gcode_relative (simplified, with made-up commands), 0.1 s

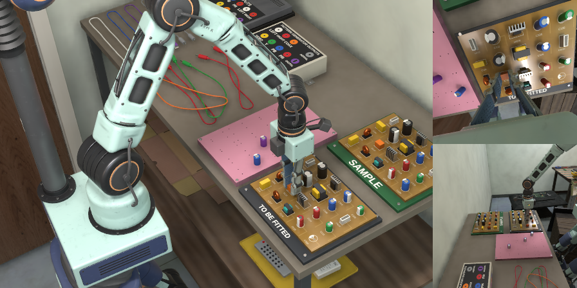R 442 -44 32, 0 0 -100, 8 -100 0, 19. Camera -176 -1094 1312, 28 68 -68, 89 -44 -7

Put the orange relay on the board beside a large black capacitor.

G91 G1 X0.0 Y0.0 Z0.0 A0.0 B0.0 C0.0 S11.1
